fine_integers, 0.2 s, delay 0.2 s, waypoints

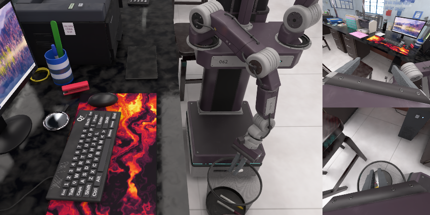R 419 -53 419, 30 -36 -88, -75 -66 1, 13. L 424 178 1026, 45 -77 -46, -89 -45 -11, 110. Camera 1072 -372 1458, -71 0 -70, 1 100 0
41904,-5330,41938,26075,-11784,6363,1297,42413,17793,102590,19623,-12908,12785,11000

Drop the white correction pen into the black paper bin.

41931,-5342,38041,26265,-11640,6535,1015,42417,17776,102585,19619,-13013,12738,11000
